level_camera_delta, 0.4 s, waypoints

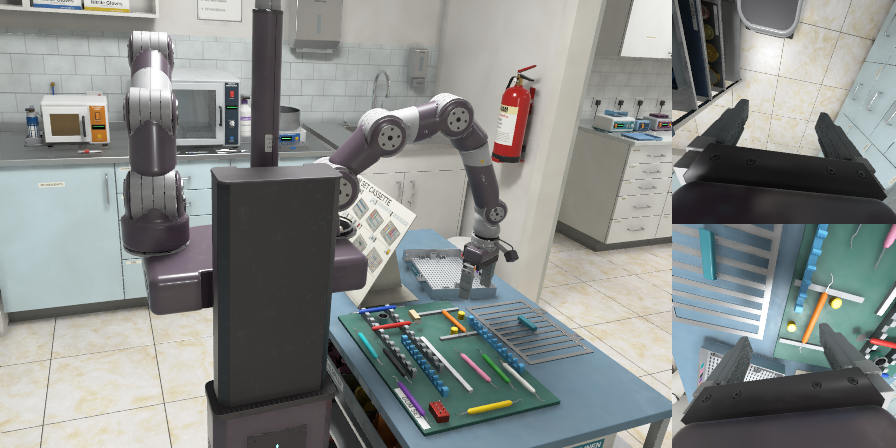R 412 667 1325, -1 100 3, -70 2 -72, 94. L -419 577 1380, 0 100 0, -93 0 -37, 94. Base. Camera 776, 2 36 93, 100 -7 0

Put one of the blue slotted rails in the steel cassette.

R508516440501545502500 L500500500 B500500500
